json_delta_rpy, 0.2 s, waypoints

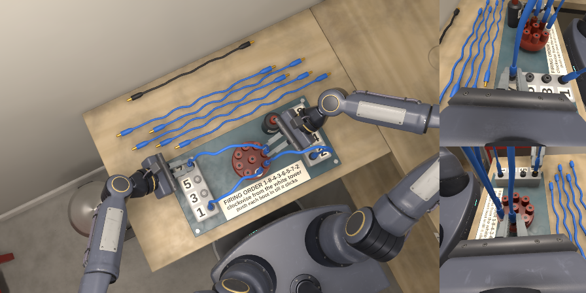R 376 -78 108, -11 80 -60, 99 14 -1, 14. L 439 150 89, 0 -80 -60, -100 0 0, 14. Base. Camera 296 116 1138, 14 -7 -99, -44 -90 0

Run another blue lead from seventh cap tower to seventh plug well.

{"right": {"position": {"x": 0.0, "y": 0.0, "z": -20.0}, "rotation": {"roll": -0.5, "pitch": -0.3, "yaw": 0.1}, "grip": 0.00}, "left": {"position": {"x": 0.0, "y": 0.0, "z": -18.0}, "rotation": {"roll": 0.9, "pitch": 0.2, "yaw": -0.1}, "grip": 0.00}, "base": {"forward": -0.2, "left": -0.1, "turn_left": 0.0}}
